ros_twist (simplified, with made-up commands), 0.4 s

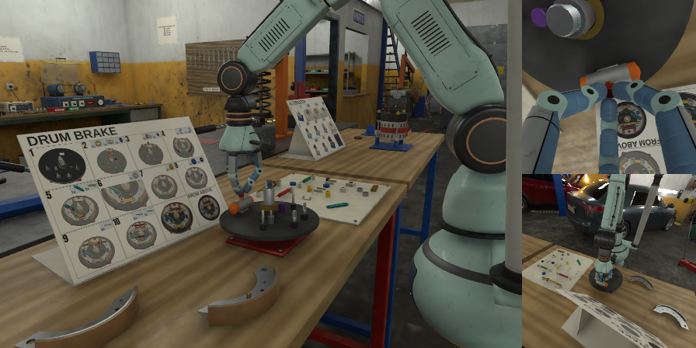R 460 90 106, 0 -1 -100, 77 64 0, 8, tips 0 -11 147, 11 6 146, -10 6 147. Base. Camera -9 787 355, 49 -83 -25, -86 -51 -1

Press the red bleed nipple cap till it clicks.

twist: {linear: {x: 0.000, y: 0.000, z: -0.004}, angular: {x: 0.00, y: 0.00, z: 0.00}}
gripper: {position: 0.000}
thumb: {thumb_x: 0.000, thumb_y: 0.009, thumb_z: -0.006}
index: {index_x: -0.014, index_y: -0.009, index_z: -0.009}
middle: {middle_x: 0.015, middle_y: -0.006, middle_z: -0.011}
cmd_vel: {linear: {x: 0.000, y: 0.000}, angular: {z: 0.000}}
